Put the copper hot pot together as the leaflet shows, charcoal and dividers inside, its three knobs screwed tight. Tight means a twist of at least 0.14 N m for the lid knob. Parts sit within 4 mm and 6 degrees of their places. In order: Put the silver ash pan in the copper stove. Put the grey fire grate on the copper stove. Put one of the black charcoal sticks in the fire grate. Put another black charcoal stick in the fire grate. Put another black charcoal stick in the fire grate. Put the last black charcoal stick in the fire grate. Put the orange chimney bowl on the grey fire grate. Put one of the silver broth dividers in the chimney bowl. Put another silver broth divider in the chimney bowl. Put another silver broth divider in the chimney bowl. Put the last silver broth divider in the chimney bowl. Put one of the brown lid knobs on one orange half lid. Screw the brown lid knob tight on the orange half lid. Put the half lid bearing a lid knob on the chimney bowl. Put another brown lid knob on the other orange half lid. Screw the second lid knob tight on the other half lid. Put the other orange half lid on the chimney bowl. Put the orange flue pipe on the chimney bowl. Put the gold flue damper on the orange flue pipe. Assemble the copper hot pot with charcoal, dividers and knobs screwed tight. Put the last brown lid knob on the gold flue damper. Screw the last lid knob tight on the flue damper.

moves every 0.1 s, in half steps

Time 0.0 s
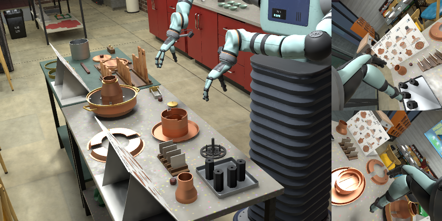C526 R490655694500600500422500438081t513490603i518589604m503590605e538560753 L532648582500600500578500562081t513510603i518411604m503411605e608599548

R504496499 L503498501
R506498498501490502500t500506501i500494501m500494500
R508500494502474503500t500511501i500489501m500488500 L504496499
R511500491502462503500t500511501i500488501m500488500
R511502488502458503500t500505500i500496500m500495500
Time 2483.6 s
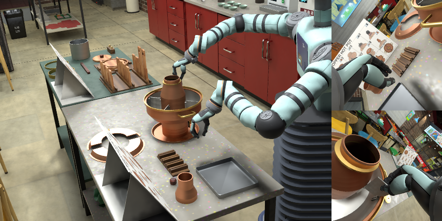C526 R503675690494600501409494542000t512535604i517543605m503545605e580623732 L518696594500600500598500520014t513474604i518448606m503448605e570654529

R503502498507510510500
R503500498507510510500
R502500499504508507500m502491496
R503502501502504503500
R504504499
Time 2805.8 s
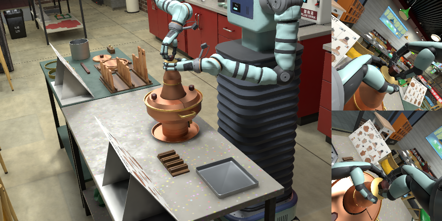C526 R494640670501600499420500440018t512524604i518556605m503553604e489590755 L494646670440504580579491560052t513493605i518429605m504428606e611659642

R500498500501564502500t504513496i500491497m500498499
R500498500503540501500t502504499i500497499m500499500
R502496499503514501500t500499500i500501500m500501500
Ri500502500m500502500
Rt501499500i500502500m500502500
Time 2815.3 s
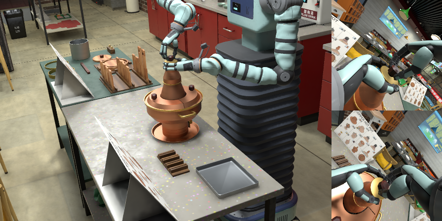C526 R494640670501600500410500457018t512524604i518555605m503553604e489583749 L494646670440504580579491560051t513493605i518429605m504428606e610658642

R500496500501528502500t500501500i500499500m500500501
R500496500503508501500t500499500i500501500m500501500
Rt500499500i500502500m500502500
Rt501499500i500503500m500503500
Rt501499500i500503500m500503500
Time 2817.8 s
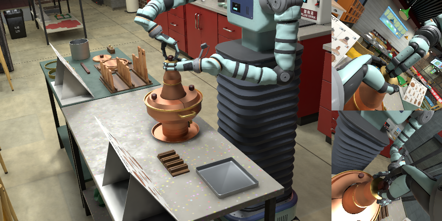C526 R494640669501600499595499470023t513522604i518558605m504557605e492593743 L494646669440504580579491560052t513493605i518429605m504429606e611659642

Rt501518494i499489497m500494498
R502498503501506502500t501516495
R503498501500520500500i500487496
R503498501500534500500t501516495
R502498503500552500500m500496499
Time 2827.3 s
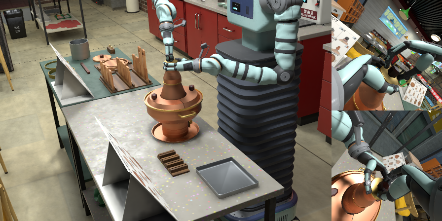C526 R494640669500600500491500400029t513518604i518559606m504561605e488582764 L494646670440504580579491560051t513493605i519429605m503429605e611658642

Rt500506499i500496499m500499500
R503498501500502500500t502516495i499491496m500498498
Rt503526489i499484493m500496497
Rt503529488i499481493m500492497
Rt503529488i499479492m500493498
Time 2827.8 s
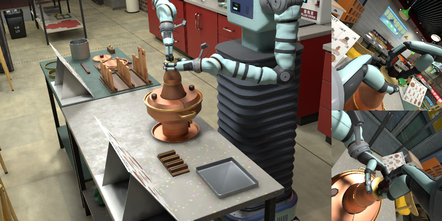C526 R494641670500600500490500401018t512524604i517556605m504553603e488582764 L494645670440504580579491560051t513493605i519429605m503429605e611658642

hold
R502496499i500479492
Rt504529487
R500496500500510500500
R502496499500522500500
R502496499501526502500
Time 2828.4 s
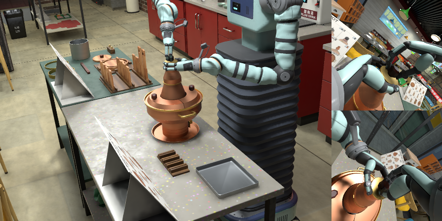C526 R494640670500600500484500401017t512524604i517555605m503553603e488582764 L494646670440504580579491560051t513493605i519429605m503429605e611658642

R502496499499528503500
R502498499498528501500 Li498515498m501507499
R500498500500528500500
R500496500500528500500
R500498500500528500500
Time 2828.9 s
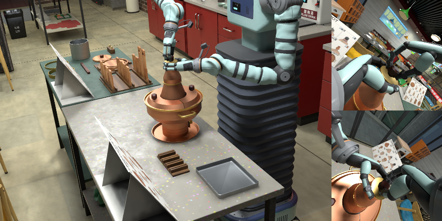C526 R494640669500600500457500410017t510524604i517555605m503553604e488582762 L494646670440504580579491560051t513493605i517429605m504429605e611658642

R502498499500528500500
R500498500501528502500
R500498500501520502500t508529487
hold
hold
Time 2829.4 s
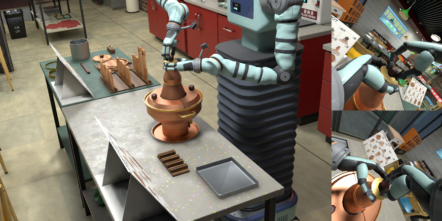C526 R494641669500600500441500419017t509525604i517554605m503553604e488582759 L494646670440504580579491560051t513493605i517429605m504428605e610658642

R498498501500512500500
R500498500500522500500t510529487
R500496500500516500500
hold
hold
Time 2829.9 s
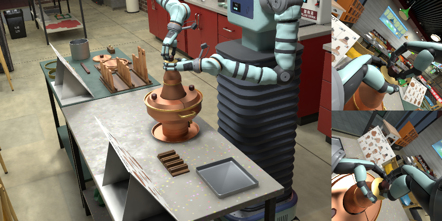C526 R494641669500600500433501426017t509524604i518554605m503553604e488581757 L494646670440504580579491560051t513493605i517429605m504429605e610658642

R501498502499510503500
R500498500499516503500
R500496500500512500500t511529487m500494497
hold
hold
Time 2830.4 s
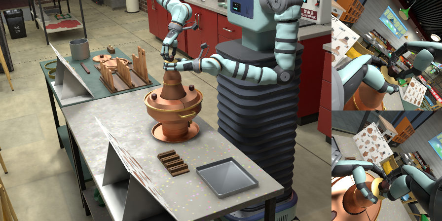C526 R494641669500600500428500431017t509524604i518554605m503553603e488581755 L494646670440504580579491560051t513493605i517429605m504429605e610658642

R500498500500510500500
R500498500500516500500
R500496500500512500500
Rt512529487i499481493
hold
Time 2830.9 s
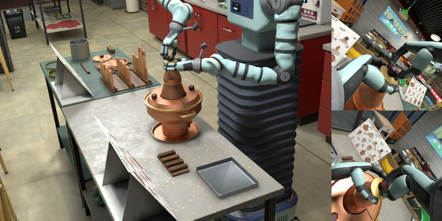C526 R494641669500600500423500436017t510524604i518554605m503553603e489581754 L494646670440504580580491560051t513493605i517429605m504429605e610658642

hold
R501498502501508502500
R501498502501512502500
R502498499500508500500
hold
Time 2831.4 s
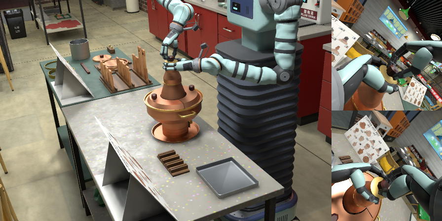C526 R494641670500600500420500440017t513524604i518555605m503552603e489580752 L494646670440504580579491560050t512491605i517430605m504428605e610658642

hold
R500498500500512500500
R500498500500520500500
R502498499501514502500
hold
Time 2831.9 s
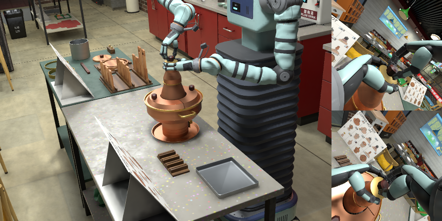C526 R494641670500600500415500447016t513524604i518555605m503552602e489580750 L494646670440504580579491560049t512491605i517429605m504428605e610658642

Ri499479491m500497499
hold
hold
R502498499500512500500
R502498499500520500500
hold
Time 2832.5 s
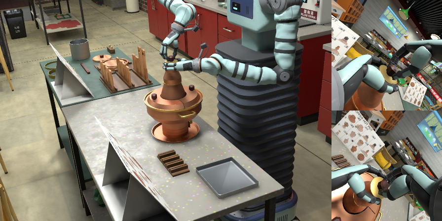C526 R494641670500600500411500454016t512524604i518555605m503552603e489579748 L494646670440504580579491560049t512491605i517429605m504428605e610658642

hold
hold
R500498500500512500500
R502498499500520500500
R502498499500516500500
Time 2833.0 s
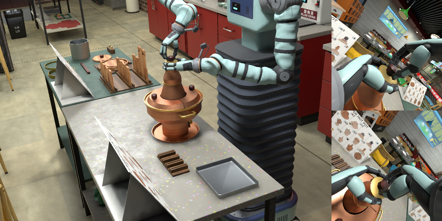C526 R494641669500600500409500460016t511524604i518555605m503552603e490578746 L494646670440504580580491560049t512491605i517430605m504428605e610658642

hold
hold
R500498500501506502500
R500498500501512502500
hold
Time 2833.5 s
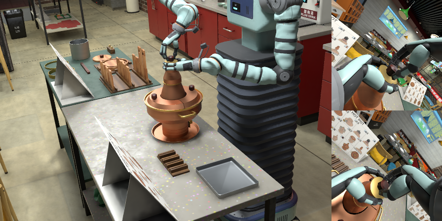C526 R494641669500600500406500467016t511525604i518555605m503552603e490578744 L494646670440504580580491560049t512491605i517429605m504428605e610658642

R502498499500504500500
Rt512529486 Lt502483498i500515498m499507499
hold
hold
R500498500500484500500t507516495i499489496m500498499
R500498500500470500500t500500501i500499500m500499500
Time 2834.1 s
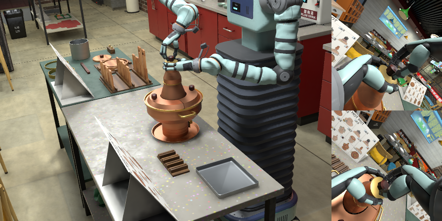C526 R494641669500600500407500463017t511524604i518555605m503552603e490578746 L494646670440504580580491560049t512491605i518430605m503428605e610658642

R501498502498478501500t499499500i500501500m500501500
Rt499499499i500502500m500502500
Rt500499499i500502500m500503500
R503496498t500498499i500503500m500504500
Rt501493500i500506500m500508501
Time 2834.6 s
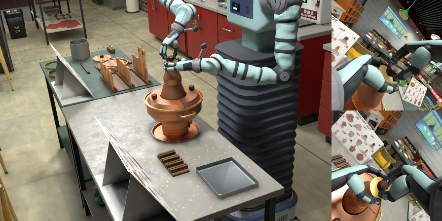C526 R494641669500600500411500454023t510521604i518558605m503554603e489579749 L494646670440504580579491560049t512491605i518430605m503429605e610658642

Rt502495501i500504500m500507502
Ri499503500
Rm501503501
hold
Rm500501501
hold
hold
R504498499
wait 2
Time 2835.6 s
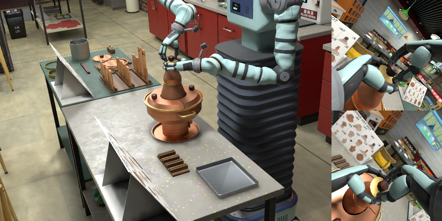C526 R494641669500600500411500454034t512516605i517562605m503562605e489579748 L494646670440504580579491560049t512491605i518430605m503429605e610658642

L503496501
hold
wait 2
Lt503482498
hold
hold
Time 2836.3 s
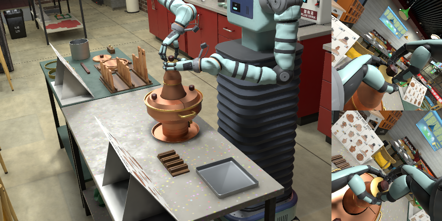C526 R494641669500600500411500454034t512516605i517562605m503562605e489579748 L494645670440504580579491560049t512491605i518430605m503429605e610658643

hold
Lt502483498i499513499m500506500
L504498499t501492500i499506500m500503500
L505498497t500501500i501500500m500499500
Li500499500
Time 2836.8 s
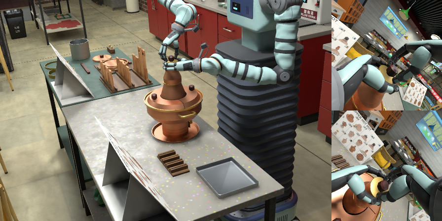C526 R494641669500600500411500454034t512516605i517562605m503562605e489579748 L494646670440504580579491560052t512493605i519429605m503428605e611658642

Lt500501500i500499500m500498500
Lt500501500i500498500m500498500
L503498498t500503500i500497500m500497500
L507498496t500507500i500493500m500494500
L507498493t501507500m500496500
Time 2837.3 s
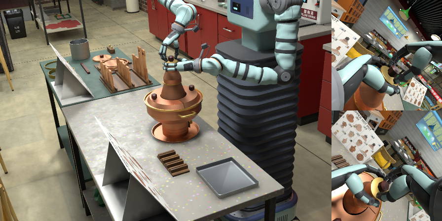C526 R494641669500600500411500454034t512516605i517562605m503562605e489579748 L495646669440504580579491560063t512498605i518423605m503423605e611658642

L507498493t500504500i499497500
L507496493
Lt500499500
L503498501
Li500503500m500503500
Lt500493500i500508500m500508500
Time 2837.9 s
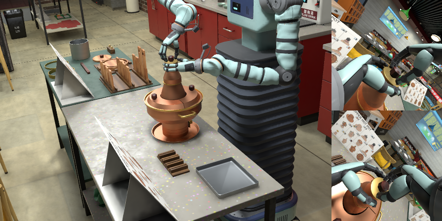C526 R494641669500600500411500454034t512516605i517562605m503562605e489579748 L495646668440504580579491560066t513500605i518421605m503422605e612658640

Lt500489500i500511500m500507500
Li500505500
Lt500501500i500501500m500501500
Lt500494500i500505500m500503500
Lt501485499i500511499m501506499
Lt501479498i500514499m501507499
hold
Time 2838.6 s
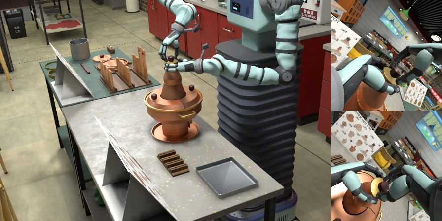C526 R494641669500600500411500454034t512516605i517562605m503562605e489579748 L495646668440504580579491560053t513494605i518429605m504428605e612658640

Lt501479498i499515499m500509499
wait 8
L503498501
hold
hold
R503496501500490500500 L504496502
R503496501500480500500 L502496503
R501496502500472500500 L502498503t502479498
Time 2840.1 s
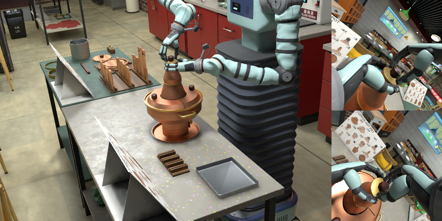C526 R494641669500600500415500448034t512516605i517562605m503562605e489580750 L495646668440504580579491560052t512494605i518429606m503429605e612658640

R501498502500468500500
R502498503500466500500
R502496503500466500500
R501496502500466500500
R501496502499466498500
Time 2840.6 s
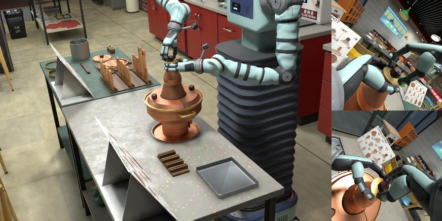C526 R494640669500600501436500423034t512516605i517562605m503562605e488582757 L495646668440504580579491560052t513494605i518429606m503429605e612658640

R502496503499468498500
R502498503498468501500
R503498501498466501500
R501496502500466500500
R502496503500466500500
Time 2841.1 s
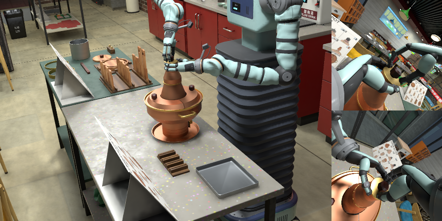C526 R494640669500600500464500407034t512516605i517562605m503562605e488583763 L495646668440504580579491560052t513494605i518429606m503429605e612658640

R504496502500466500500
R503496501500468500500
R501496502499470498500
R501498502499476498500
R503498501500484500500
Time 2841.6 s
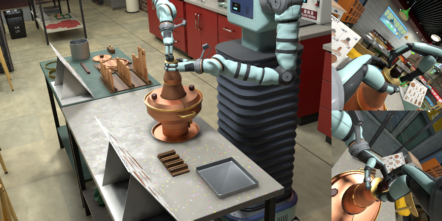C526 R494640669500600500492500400034t512516605i517562605m503562605e488582765 L495646668440504580579491560052t513494605i518429606m503429605e612658640

R504496502
hold
hold
R503498501
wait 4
R502498503
hold
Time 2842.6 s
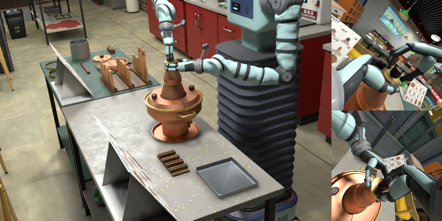C526 R494640670500600500495500400034t512516605i517562605m503562605e488582765 L495646668440504580579491560052t513494605i518429606m503429605e612658640

hold
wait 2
R504496499t500504500i500498500m500497500
Rt500509500i500492500m500491500
R503498501500502500500t500510500i500491500
Rt501509498i500495499m501497499
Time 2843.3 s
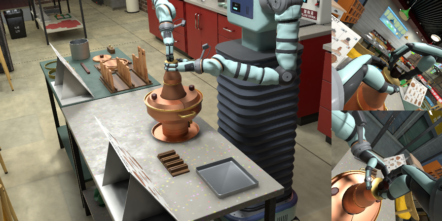C526 R494640669500600500494500400021t512522605i518557606m503555606e488582764 L495646668440504580579491560052t513494605i518429606m503429605e612658640

R504498502500502500500t502518494i500489496m501495497
Rt503528488i499482493m501492496
R503496501t504528488i499481493
Rt504528488i499479493m500491497
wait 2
R503496501500502500500t504528487
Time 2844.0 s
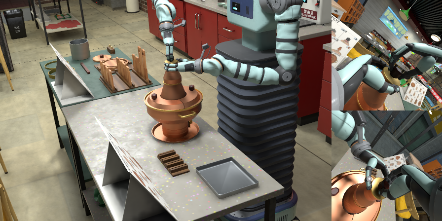C526 R494640669500600500494500400018t512525604i516556605m503554604e488582765 L495646668440504580579491560052t513494605i518429606m503429605e612658640

R503498501500510500500
R503498501501520502500
R503498501501524502500
R503498501500524500500
hold
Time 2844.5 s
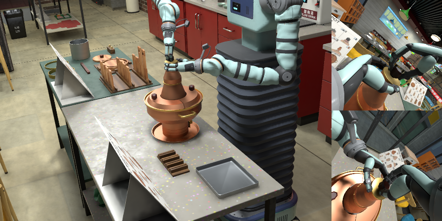C526 R494640669500600500477500403017t510525604i517555605m503554605e488582764 L495646668440504580579491560052t513494605i518429606m503429605e612658640

R501498502500504500500
hold
hold
R501498502500510500500
R501498502500520500500t508529487i500481492
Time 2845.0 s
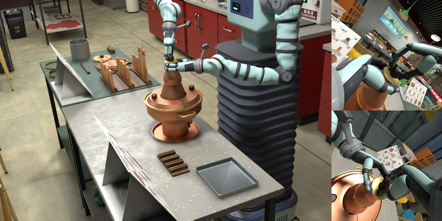C526 R494640669501600500470500405017t509525604i517555605m503554605e488582764 L495646668440504580579491560052t513494605i518429606m503429605e612658640

R501498502501514502500
hold
Rt510528488
hold
Rt511529487
hold
R501498502500502500500
R501498502500510500500
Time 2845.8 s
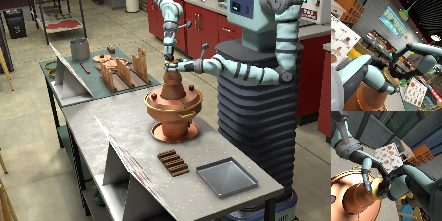C526 R494640670500600500466500406017t509525604i518555605m503554604e488582763 L495646668440504580579491560052t513494605i518429606m503429605e612658640

R501498502500516500500
R503498501500512500500
hold
Rt512529487
hold
hold
